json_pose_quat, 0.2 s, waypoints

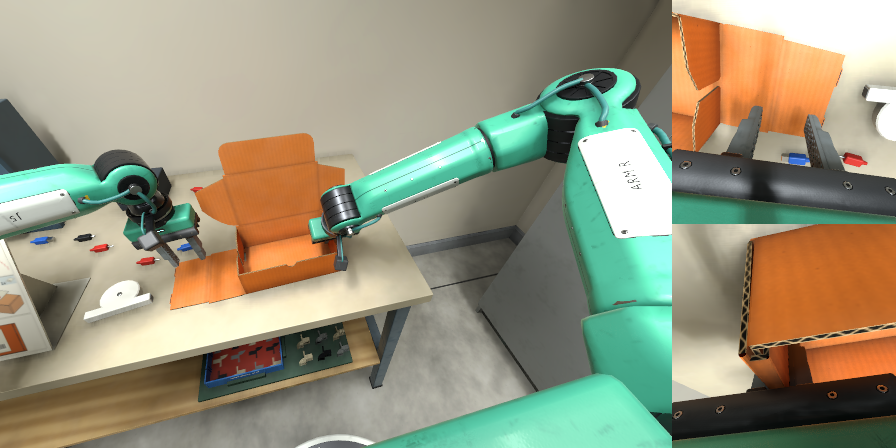R 605 -115 26, 49 3 -87, -5 100 0, 9. L 568 203 84, 3 -8 -100, -6 100 -8, 45. Base. Camera 134 -19 530, 71 -17 -69, -23 -97 0
{"right": {"position": [0.605, -0.115, 0.026], "rotation": [0.256, -0.026, 0.966, 0.006], "gripper": 0.009}, "left": {"position": [0.568, 0.203, 0.084], "rotation": [0.014, -0.031, 0.999, -0.039], "gripper": 0.045}, "base": [0.000, 0.000, 0.000]}

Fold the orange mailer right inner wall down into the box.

{"right": {"position": [0.605, -0.115, 0.020], "rotation": [0.261, -0.027, 0.965, 0.005], "gripper": 0.005}, "left": {"position": [0.569, 0.235, 0.047], "rotation": [0.002, -0.028, 0.999, -0.042], "gripper": 0.052}}
